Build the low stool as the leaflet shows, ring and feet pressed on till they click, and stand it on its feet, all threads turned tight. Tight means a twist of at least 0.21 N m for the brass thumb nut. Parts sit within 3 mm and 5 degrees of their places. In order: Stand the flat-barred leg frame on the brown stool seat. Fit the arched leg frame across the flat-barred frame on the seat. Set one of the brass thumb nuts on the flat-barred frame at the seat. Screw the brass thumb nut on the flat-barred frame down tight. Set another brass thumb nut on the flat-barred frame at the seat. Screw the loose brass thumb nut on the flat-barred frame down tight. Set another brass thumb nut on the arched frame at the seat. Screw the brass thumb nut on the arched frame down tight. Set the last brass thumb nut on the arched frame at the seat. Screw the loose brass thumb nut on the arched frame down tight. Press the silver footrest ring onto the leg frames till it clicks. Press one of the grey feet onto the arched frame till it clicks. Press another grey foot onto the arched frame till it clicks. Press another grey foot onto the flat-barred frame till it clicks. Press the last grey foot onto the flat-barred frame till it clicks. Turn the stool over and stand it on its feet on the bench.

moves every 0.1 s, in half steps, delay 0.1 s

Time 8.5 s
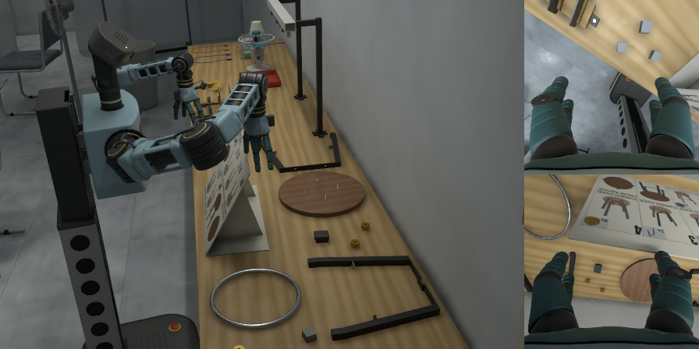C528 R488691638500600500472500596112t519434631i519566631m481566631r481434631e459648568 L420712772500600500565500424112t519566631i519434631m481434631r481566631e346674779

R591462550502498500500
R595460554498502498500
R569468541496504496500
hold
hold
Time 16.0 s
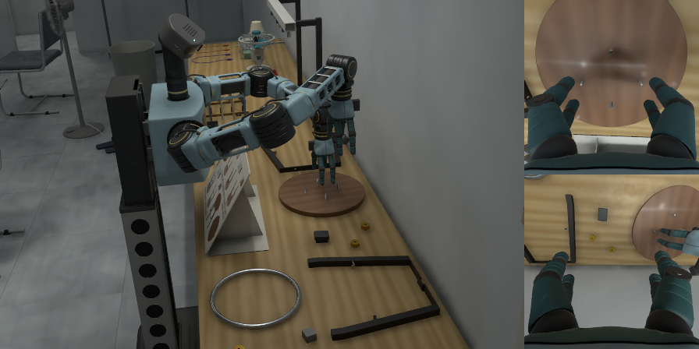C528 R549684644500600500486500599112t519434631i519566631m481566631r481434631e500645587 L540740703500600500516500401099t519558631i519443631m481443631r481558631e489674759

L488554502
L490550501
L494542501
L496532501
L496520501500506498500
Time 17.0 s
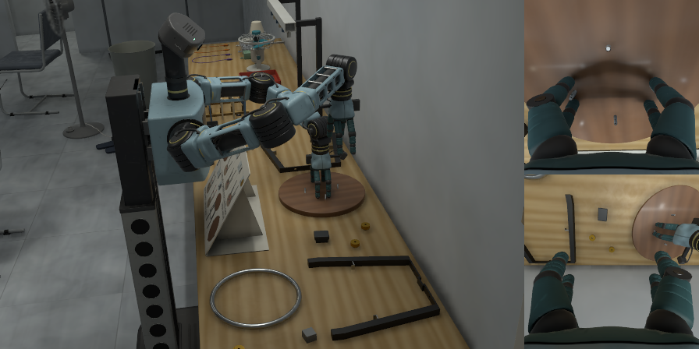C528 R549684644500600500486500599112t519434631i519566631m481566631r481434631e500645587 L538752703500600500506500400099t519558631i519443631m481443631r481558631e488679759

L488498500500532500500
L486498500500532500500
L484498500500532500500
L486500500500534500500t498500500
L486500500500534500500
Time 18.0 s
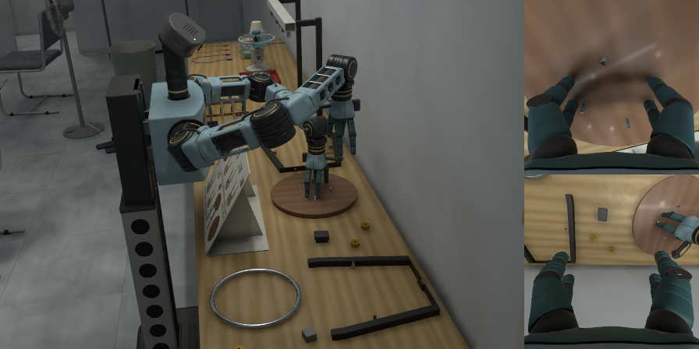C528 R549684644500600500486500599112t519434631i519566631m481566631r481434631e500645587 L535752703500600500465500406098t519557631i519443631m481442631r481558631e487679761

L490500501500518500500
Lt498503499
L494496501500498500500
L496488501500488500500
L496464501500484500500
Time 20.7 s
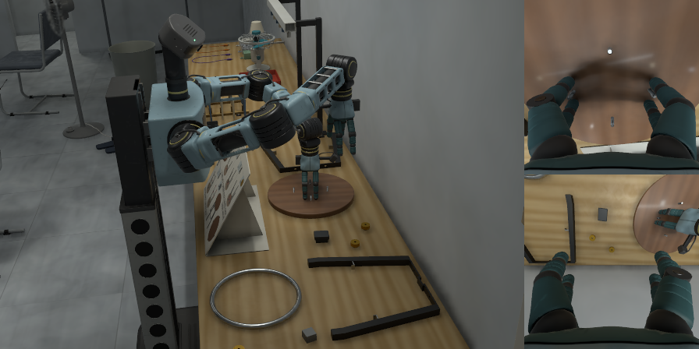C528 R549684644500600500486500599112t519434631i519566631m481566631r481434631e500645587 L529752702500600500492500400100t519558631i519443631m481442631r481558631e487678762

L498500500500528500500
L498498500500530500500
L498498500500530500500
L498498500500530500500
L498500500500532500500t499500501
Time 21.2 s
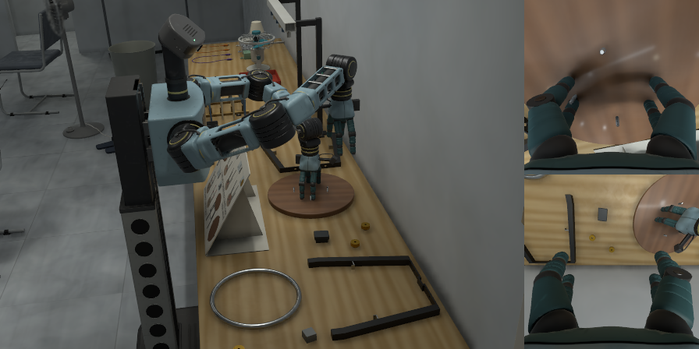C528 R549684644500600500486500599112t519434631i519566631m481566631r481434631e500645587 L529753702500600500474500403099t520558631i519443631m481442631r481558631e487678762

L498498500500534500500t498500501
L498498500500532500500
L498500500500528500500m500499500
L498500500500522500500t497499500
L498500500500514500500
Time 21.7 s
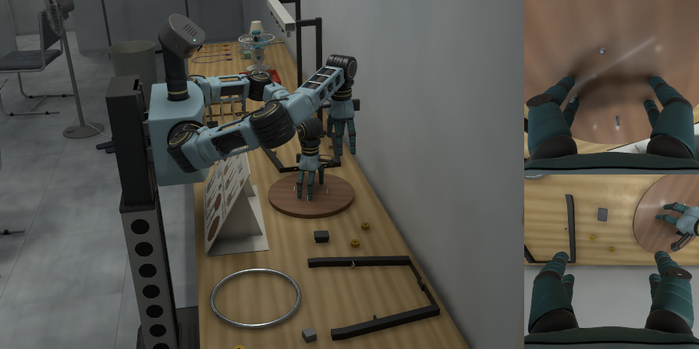C528 R549684644500600500486500599112t519434631i519566631m481566631r481434631e500645587 L529753702500600500458500409100t520558631i519443631m481442631r481558631e487678762

L496496501500502500500
L496490501500492500500t497500500
L496464501500490498500
L498438500500490498500
L498420500t499500499
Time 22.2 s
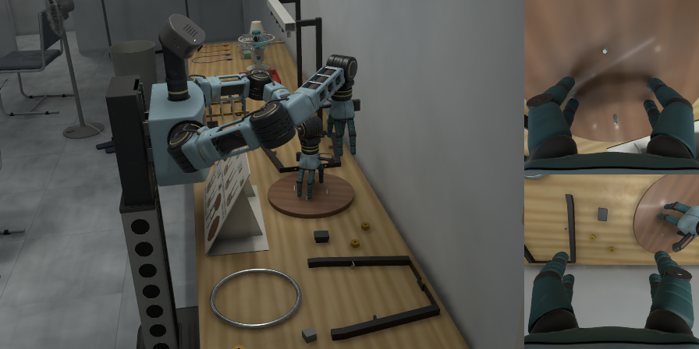C528 R549684644500600500486500599112t519434631i519566631m481566631r481434631e500645587 L529750701500600500460500408099t517558631i519443631m481441631r481558631e487678763

L498418500t501500500
L498440500t502500500
L498466500
hold
hold
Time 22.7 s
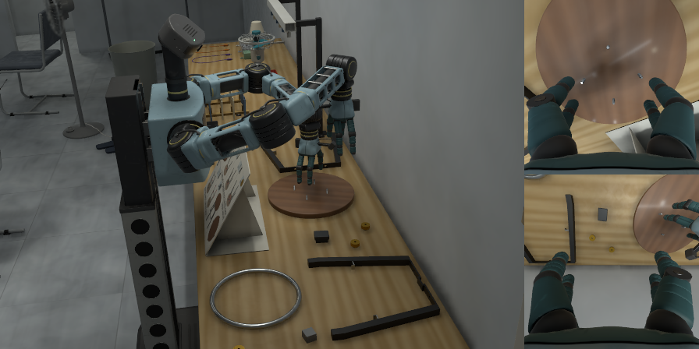C528 R549684644500600500486500599112t519434631i519566631m481566631r481434631e500645587 L529738702500600500462500408099t518558631i519443631m481441631r481558631e486672764

hold
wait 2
L485502526496482501500t500488500i500512500m500512500r500488500
L472506552492462501500
L460510580488440504500t500489500i500512500m500512500r500488500
L454510595488426504500t500489500i500511500m500511500r500489500
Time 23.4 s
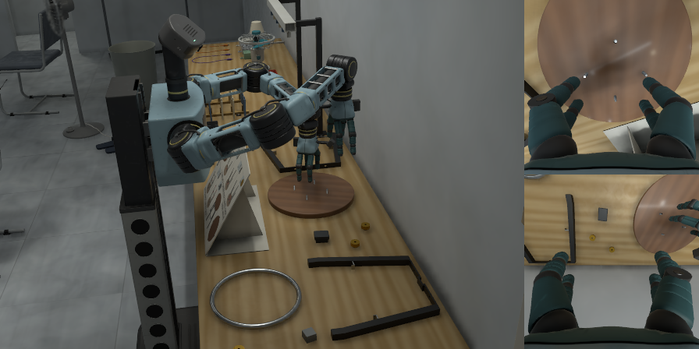C528 R549684643500600500486500599112t519434631i519566631m481566631r481434631e500645587 L527738706500600497473498404080t519548631i519452631m481451631r481549631e484672768

L452508597489418505500t500489500i500512500m500512500r500488500e424504584
L456506594491414507500t500489500i500512500m500512500r500488500e425498574
L459504588495414509500t500489500i500512500m500512500r500488500
L464502583497414510500t500490500i500510500m500511500r500489500
L466500581499414510500t500488497i500518496m500518496r500482496
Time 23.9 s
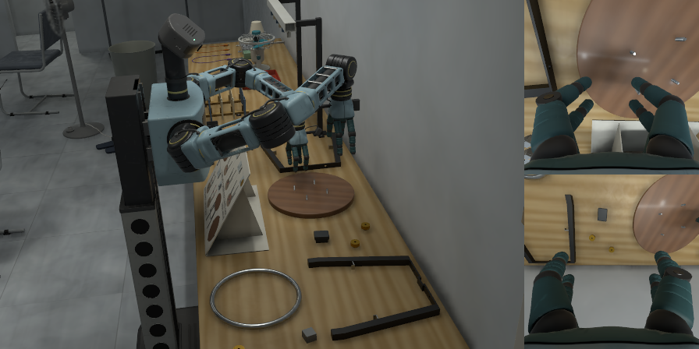C528 R549684644500600500486500599112t519434631i519566631m481566631r481434631e500645587 L519740724500600490529491405049t519532631i519467631m481466631r481533631e469673784

L468500579501414510500t500496500i500504500m500504500r500496500
L468502579503414510500t500486496i500520494m500520494r500480494
L468502581505414509500t500502501i500496501m500497501r500504501
L468506583507414509500
L467508585509414507500
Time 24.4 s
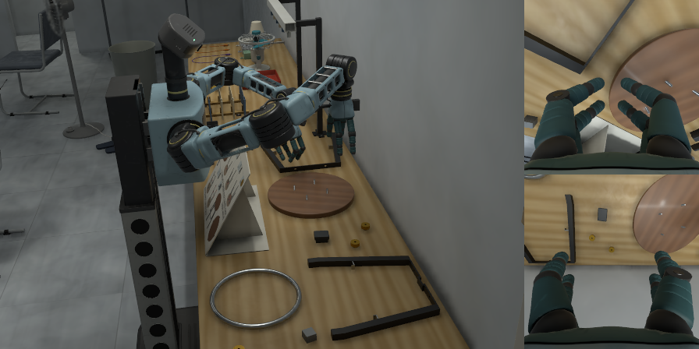C528 R549684644500600500486500599112t519434631i519566631m481566631r481434631e500645587 L513740741499600491578495438024t519521630i519481629m481481629r481519629e455673793

L463514589509414507500
L458518594509414505500
L452524601508414503500t500501500
L451528605508416503500
L451532603508422501500
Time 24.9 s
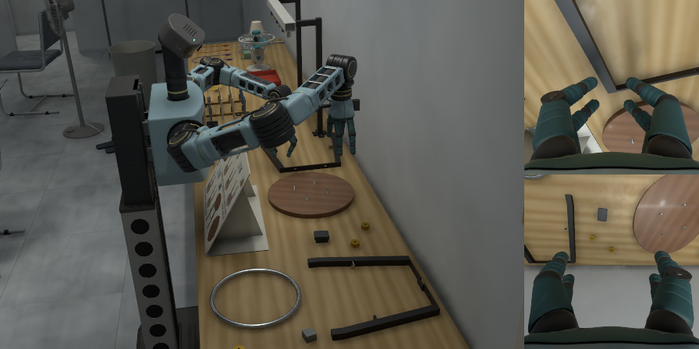C528 R549684644500600500486500599112t519434631i519566631m481566631r481434631e500645587 L506743757500600495599500487037t519527631i519473631m481474631r481526631e441674798

L453532593508432501500
L466522565506454501500
L480512535
hold
hold
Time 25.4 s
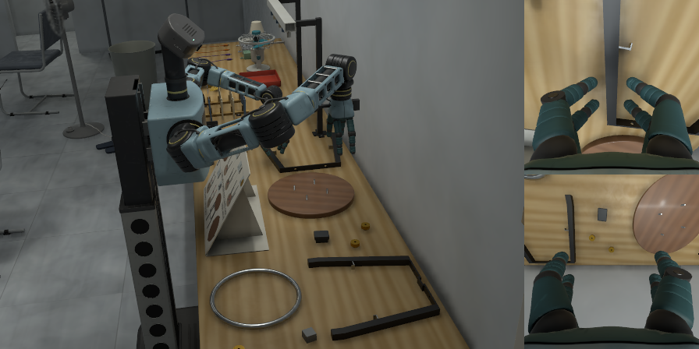C528 R549683644500600500486500599112t519434631i519566631m481566631r481434631e500645587 L498749774500600499596500529038t519527631i519473631m481474631r481527631e428675799

hold
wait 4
L499498496
hold
hold
hold
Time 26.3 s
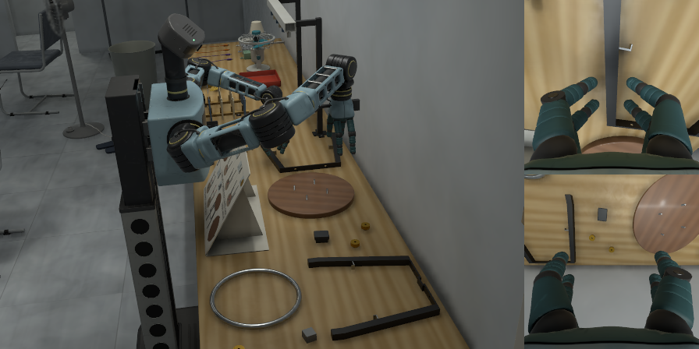C528 R549684644500600500486500599112t519434631i519566631m481566631r481434631e500645587 L498749774500600500596500529038t519527631i519473631m481474631r481527631e428675799

L498514498
L499532496t500495500i500504500m500504500r500496500
L499546494
L499550494502500498500r500496500
L497536494t500495500i500504500m500504500r500496500
Li500504500m500504500r500496500
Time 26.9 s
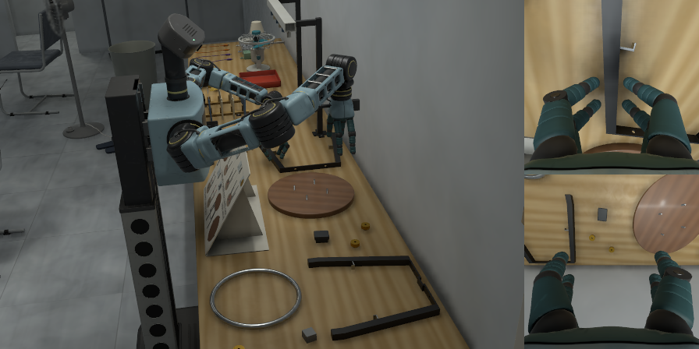C528 R549684644500600500486500599112t519434631i519566631m481566631r481434631e500645587 L498755774500600500596500529030t519523631i519477631m481477631r481523631e430676799

Lt500495500r500496500
Lt500495500i500504500m500504500r500496500
Li500504500m500504500r500496500
Lt500501500r500496500
Lt500501500i500504501m500504501r500496501
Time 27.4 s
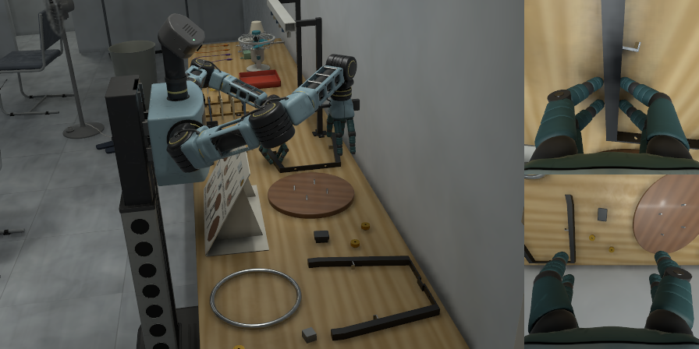C528 R549684644500600500486500599112t519434631i519566631m481566631r481434631e500645587 L498757773501600500596499529020t519517631i519481631m481481631r481518631e431676799

Lm500499501r500501501
Lt500499500i500501500m500501500r500499500
Lt500482493i500524488m500525488r500474487
Lt500467480i500544466m500544466r500454465
Lt500460469i500551446m500551446r500448445
Lt500462470i500550447m500550447r500449447
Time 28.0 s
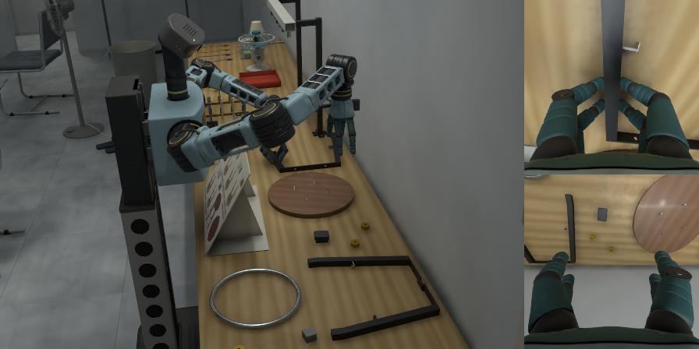C528 R549684644500600500486500599112t519434631i519566631m481566631r481434631e500645587 L498758773500600500596500529012t519514630i519486630m481486630r481514630e431676799

R498500498500498500500 L498494498500500500500t500463472
R498512500500482500500 L500484498r500450448
R501526504500464500500 L500470498
R503542508500444500500 L500452498
R505552509500430500500 L498436498
R507558511500422500500 L500414498
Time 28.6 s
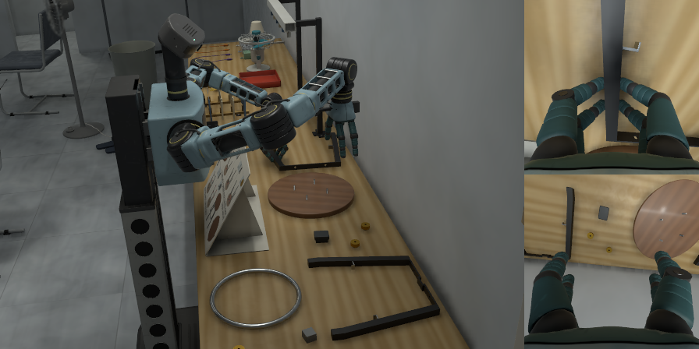C528 R549687645500600500471500596112t519434631i519566631m481566631r481434631e500647587 L498754774500600500596500529012t519514630i519486630m481486630r481515630e430676799

R508562513502418500500 L500394498t500462471i500549449m500549449r500450447
R506562513502418500500 L500380498i500548451m500548451r500449446
R506562513502418500500 L498376498
R505560511500418500500 L498386498t500460470i500546455m500546455r500448445
R507560511500418498500 L496398497501502496500
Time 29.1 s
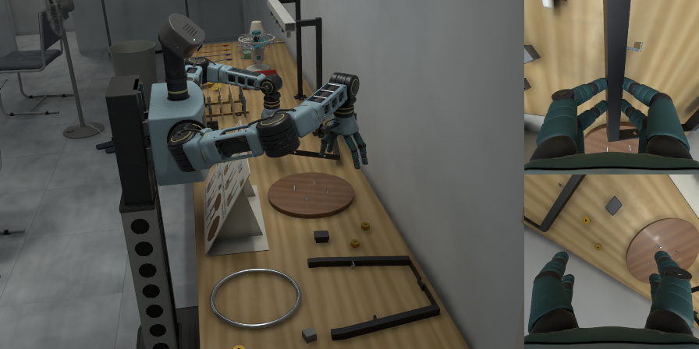C528 R551699648499600500425500566112t519434631i519566631m481566631r481434631e503653588 L498735774499600499596501529012t519517630i519489628m481489628r481517632e427673799

R507560511500418498500 L477418491499512492500
R508560513502418498500 L456434484496524488500i500545456r500447443
R506560513502418500500e510522513 L434442476494538485500
R506560513500418500500e510524515 L424444471493548481500e408514488
R505560511500416500500e510524517 L429444469493552477500
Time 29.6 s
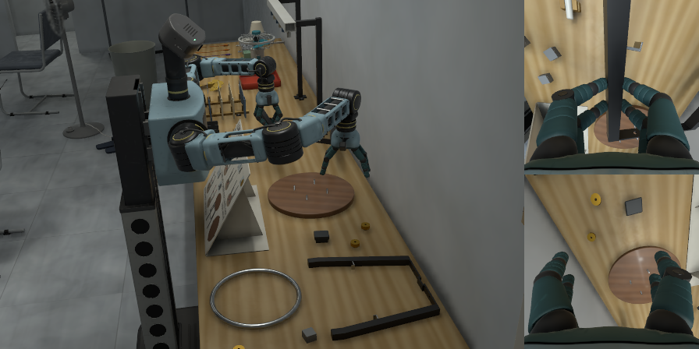C528 R553711651500600500401500515112t519434631i519566631m481566631r481434631e506659590 L493719772502600497598498519012t519517630i519489628m481489628r481517632e420672799

R505560511500418500500 L443448465494554472500
R507556511502424498500 L461452465496554470500t500459469i500545457m500545456
R505548509502436498500 L478456467498554468500
R503532506502456498500 L492460469498554466500
L502462469497552464500
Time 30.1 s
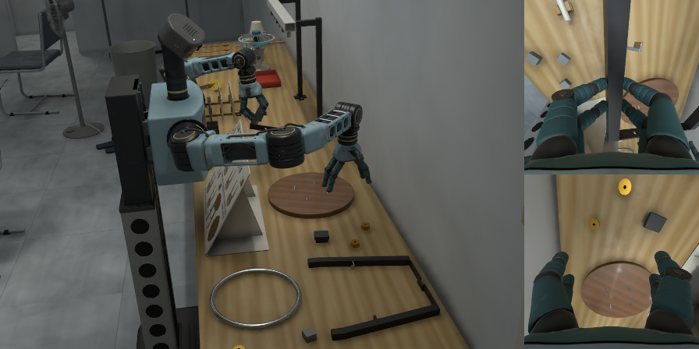C528 R555723654500600500408500462112t519434631i519566631m481566631r481434631e507664593 L483709766516598490597483484012t519517630i519489628m481489628r481517632e405675796

L512466470499550464500i500545458m500545457r500448442
R498500498500498500500 L520468471499546464500
L517478478498534472500
L510486487
hold
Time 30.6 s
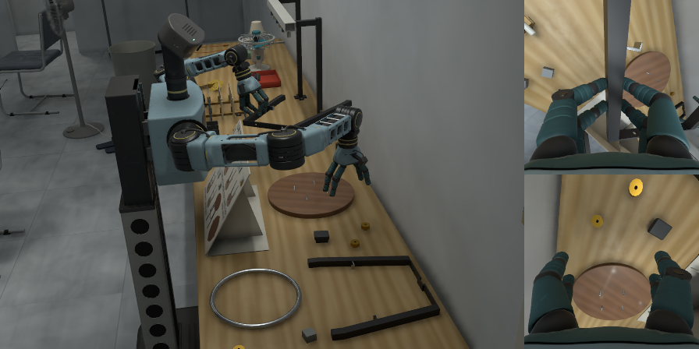C528 R555725654500600500412500452112t519434631i519566631m481566631r481434631e508665594 L486703760531593482581464454012t518517630i519489628m481489628r481517632e400677794

hold
L498496498499500494500
hold
L498496498497500494500t500459468i500545459m500545458r500448441
L498496496497500494500
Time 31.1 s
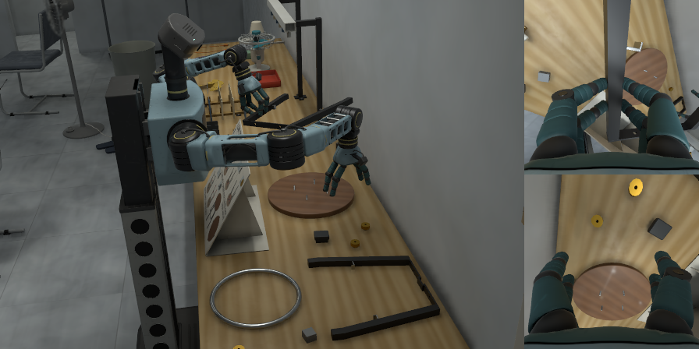C528 R555725654500600500412500452112t519434631i519566631m481566631r481434631e508665594 L486703760533592481578462451012t518517630i519489628m481489628r481517632e400678794

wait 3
Li500545460m500545459r500448440
R498500496
L498494496497500494500
hold
R498498496
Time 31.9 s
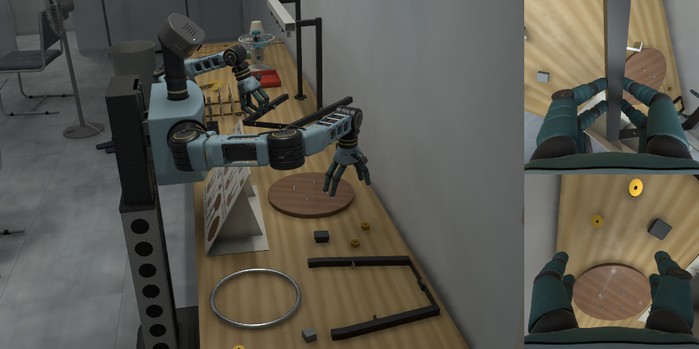C528 R555725654500600500412500452112t519434631i519566631m481566631r481434631e508665594 L486703760534592480578461451012t518517630i519489628m481489628r481517632e399678794

hold
Li500545461r500448439
hold
L505492493499508490500
L520488485499522480500e508510501
Re502500500 L535482477500534468500e510510503
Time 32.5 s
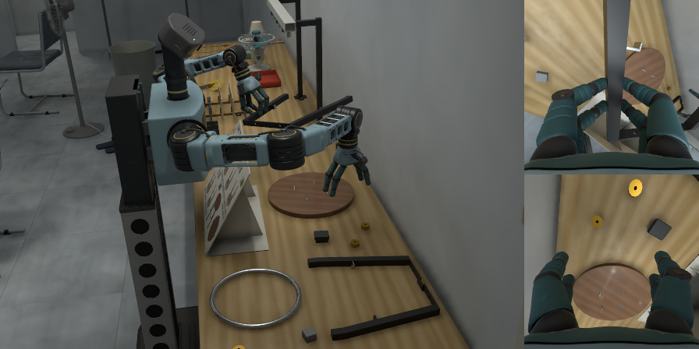C528 R555725654500600500412500452112t519434631i519566631m481566631r481434631e508665594 L487703759535591480577460451012t518517630i519489628m481489628r481517632e399678794

L547480474501542462500t500459467i500545462m500545460
L555480473501544458500
L561482472500544456500
L567484471500544454500r500449437
L571488471500542454500
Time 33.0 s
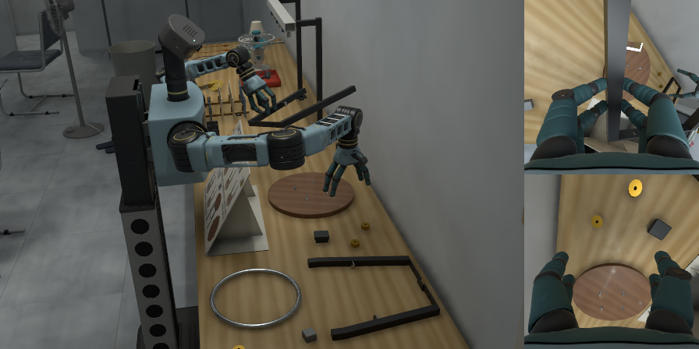C528 R555725654500600500412500452112t519434631i519566631m481566631r481434631e508665594 L496700755547583470551446433012t518517630i519489628m481489628r481517632e402679795

L575492472500542454500
L579494472500540452500
L585498471502540451500
L587500471502538449500
L589506470502536449500i500545463m500546460
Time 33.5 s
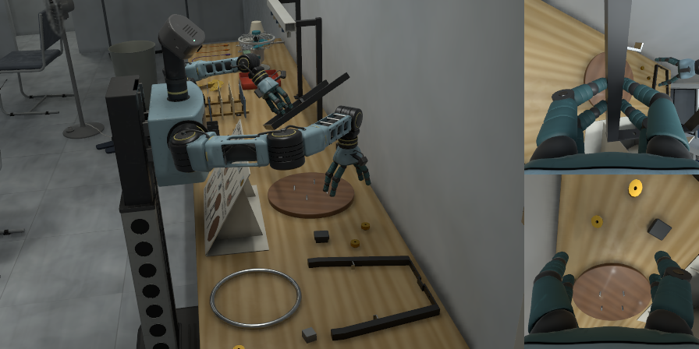C528 R555725654500600500412500452112t519434631i519566631m481566631r481434631e508665594 L512699749559568455512438422012t518517630i519489628m481488628r481516632e409677797

L591510468501534447500
L592514466501532447500
L590520466503528445500
L586528465503522443500t501459466i500546461m500548457e583484501
L578538464505512441500t501460468i500547459m500549455r500451440
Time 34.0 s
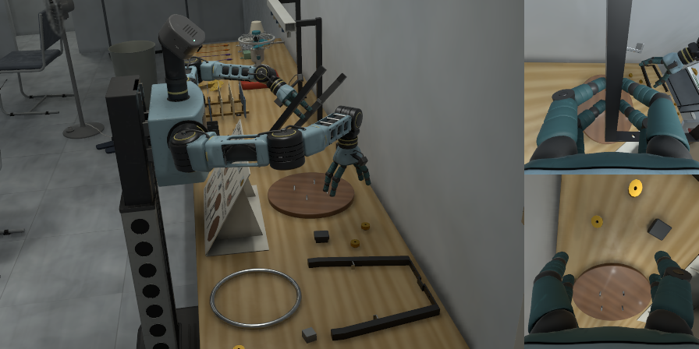C528 R555725654500600500412500452112t519434631i519566631m481566631r481434631e508665594 L529700743565550442475442422012t518516630i519488629m481487630r481515631e423673799

L562540468503504447500i500549456m500551453r500452442
L539540477503494459500t500464472i500551452m500552449r500454445
L522534483502490469500t500466475i500553449m500554447r500456448
R496498499 L508530485501488478500t500468476i500554446m500556445r500458450
L504528483502490482500
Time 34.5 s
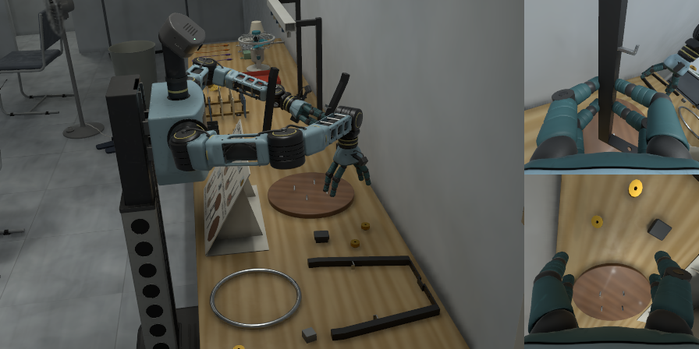C528 R555725654500600500412500452112t519434631i519566631m481566631r481434631e508664594 L544707736575525439451460423011t518509625i519482633m481480633r481507625e434675799

L500530482502488484500t501469478i500554445m500556444r500459453
L494528485502486484500
L486528488500482484500
L481526492500480484500
L479526495500478484500i500554444m500556443r500459455
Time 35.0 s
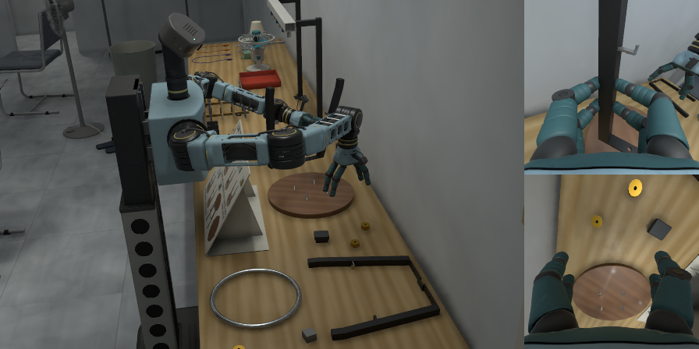C528 R555725654500600500412500452112t519434631i519566631m481566631r481434631e508664593 L545713733582517445452468418011t519509625i519482633m481480633r481507625e432689797

L475530491500476484500
L470534490500472484500e456584459
L473530491498474486500t500469479m500556442r500459456e463566464
L479516495e477536479
Lt500470480i500554443r500459457e491514491
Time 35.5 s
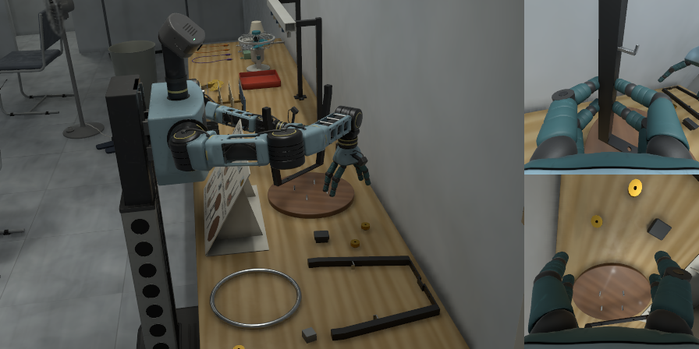C528 R555725654500600500412500452112t519434631i519566631m481566631r481434631e508664594 L540720731592506461463476410011t519509625i519482633m481480633r481507625e423707790

Le500500500
L498500498497500504500e504498501
Li500554442m500556441r500459459e504496503
L498498498497500506500e504496503
Le504496503
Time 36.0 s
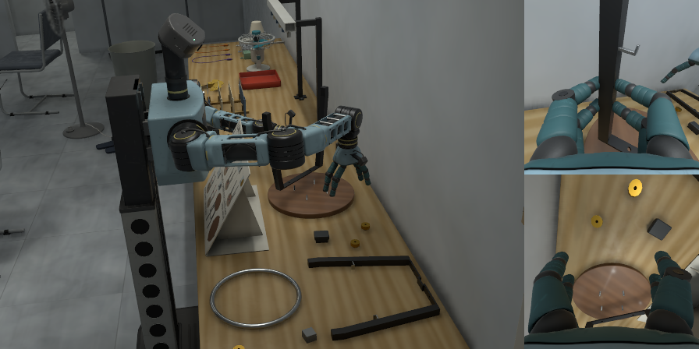C528 R555725654500600500412500452112t519434631i519566631m481566631r481434631e508665594 L539720731593504464466476409011t518509625i519482633m481480633r481507625e421710788

hold
Lt501470481i500554441m500555440r500459460
hold
hold
Lt500470481i500553440m500555438r500459461
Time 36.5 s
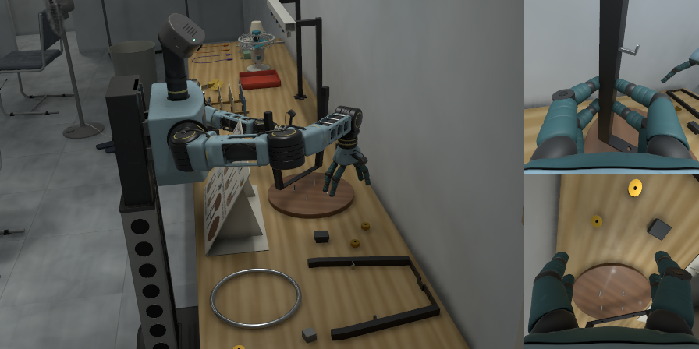C528 R555725654500600500412500452112t519434631i519566631m481566631r481434631e508665594 L539720731593506464467475409011t518510626i519482633m481480633r481507626e422710788

hold
L496498501497500504500
Lt501470482m500555437r500459462
hold
hold
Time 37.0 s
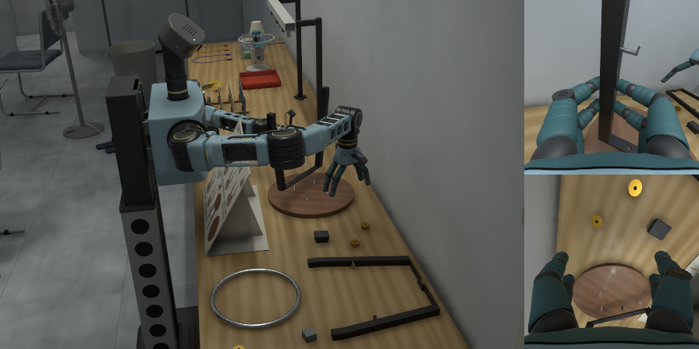C528 R555725654500600500412500452112t519434631i519566631m481566631r481434631e508665594 L539721731593506464467475409011t518511626i519483632m481480633r481508626e422709789

L498502498499494504500
L499506496501488508500
L499512496503482510500t501466478i500550444m500552440r500455458e525486509
L498516496501478510500t501464476i500549446r500454456e527490507
L492518501498482500500t501463475i500548447r500453454e510504497
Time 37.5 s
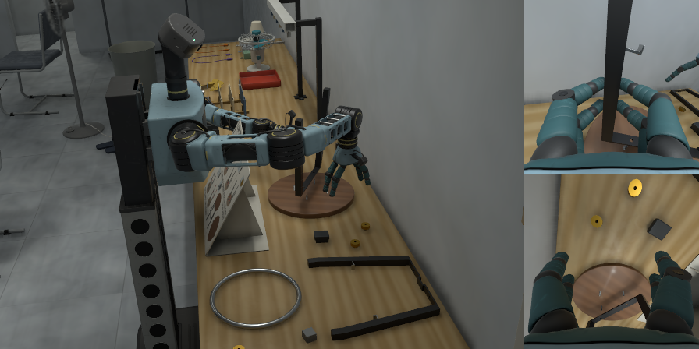C528 R555725654500600500412500452112t519434631i519566631m481566631r481434631e508665594 L540722731595509469472476407012t518515629i519487630m481484630r481512630e424708790

L484514502493490489500e488518487
L480512505491496481500i500548448m500550442r500452452e473528481
L478508503491500481500e469530478
L484506502e478524483
Le489514489
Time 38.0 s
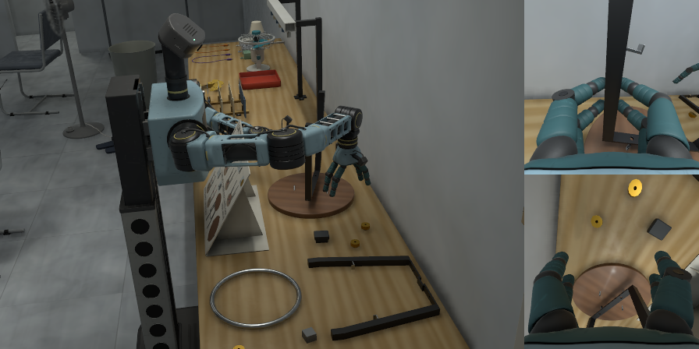C528 R555725654500600500412500452112t519434631i519566631m481566631r481434631e508665593 L537725732597503477478476405012t518515630i519487630m481485630r481513630e422710788

hold
L498498498496500499500
hold
hold
hold
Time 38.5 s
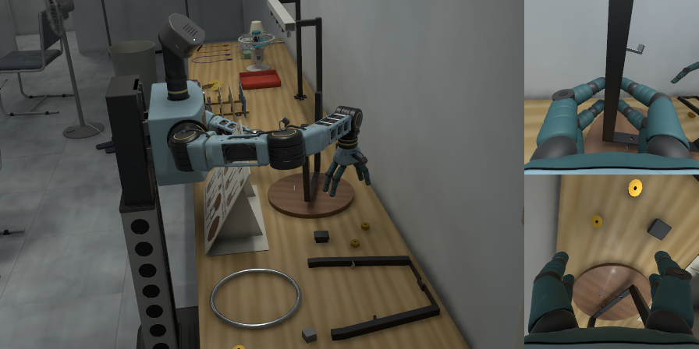C528 R555725654500600500412500452112t519434631i519566631m481566631r481434631e508665594 L537726732597500476477476406012t518515630i519487630m481485630r481513630e420712787

hold
L500496500496508499500e502496502
L500498500496514501500
hold
hold
hold
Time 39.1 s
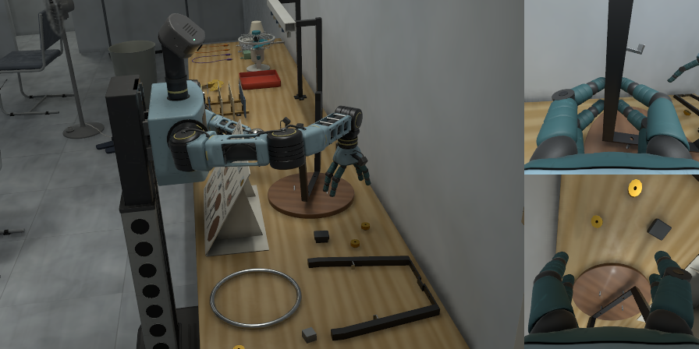C528 R555725654500600500412500452112t519434631i519566631m481566631r481434631e508664594 L537726732596500471472476407012t518515630i519487630m481485630r481513630e420711787

hold
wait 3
L498498498498502500500
L498502498
L498506498
L498510500
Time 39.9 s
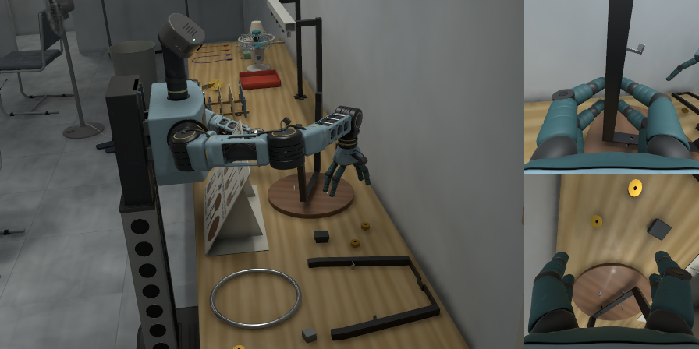C528 R555725654500600500412500452112t519434631i519566631m481566631r481434631e508665594 L537726732595500470471476407012t518515630i519487630m481485630r481513630e420711787

L498512500
L498512498
L496512499
L496512499
L498512498
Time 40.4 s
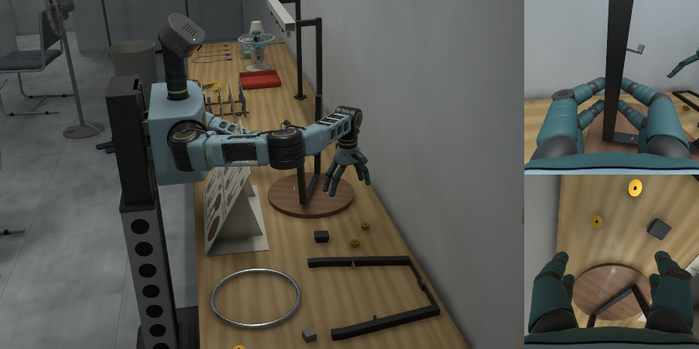C528 R555725654500600500412500452112t519434631i519566631m481566631r481434631e508665594 L537729732595500470470477407012t518515630i519487630m481485630r481513630e419713786

L498514498
L498512498
L498512498i500548449m500550441r500452453
L498508498
hold
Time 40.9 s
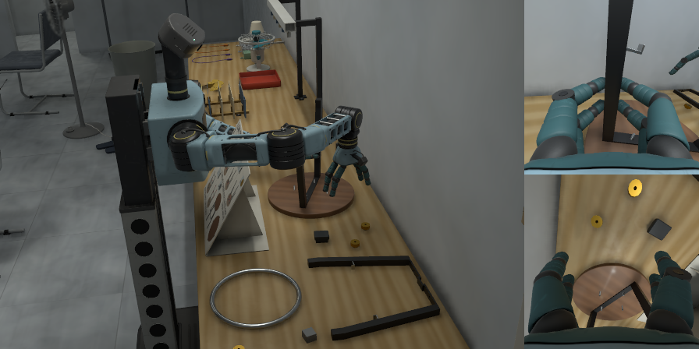C528 R555725654500600500412500452112t519434631i519566631m481566631r481434631e508665594 L537732732595500470470477407012t518515630i519487630m481485630r481513630e418715784

L498504498
L498498500
hold
hold
L498498498
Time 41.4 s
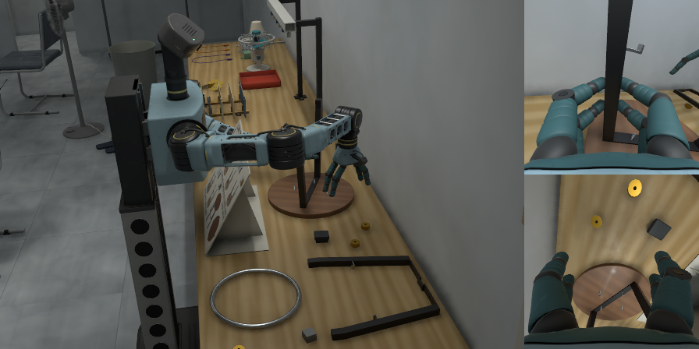C528 R555725654500600500412500452112t519434631i519566631m481566631r481434631e508665594 L537732732595500470470477407012t519515630i519487630m481485630r481513630e418715784

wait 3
L498498500
hold
hold
L498498498500500500500t500472484i500540469m500544463r500460471
Lt500491497i500514494m500516493r500486494
Lt500501500i500499500m500499500r500501500
Lt500503500i500497500m500497500r500503500
